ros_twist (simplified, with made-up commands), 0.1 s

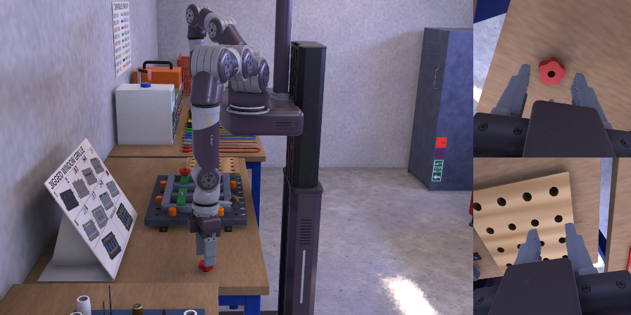R 223 -409 127, 0 0 -100, 0 -100 0, 35. L 184 509 43, 0 -1 -100, 33 -94 1, 56. Base. Camera 161 1751 692, -4 -96 -29, -100 4 2

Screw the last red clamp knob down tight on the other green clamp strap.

right_twist: {linear: {x: 0.000, y: 0.000, z: 0.000}, angular: {x: 0.00, y: 0.00, z: 0.00}}
right_gripper: {position: 0.035}
left_twist: {linear: {x: -0.001, y: 0.004, z: -0.052}, angular: {x: 0.00, y: 0.00, z: 0.00}}
left_gripper: {position: 0.056}
cmd_vel: {linear: {x: 0.000, y: 0.000}, angular: {z: 0.00}}
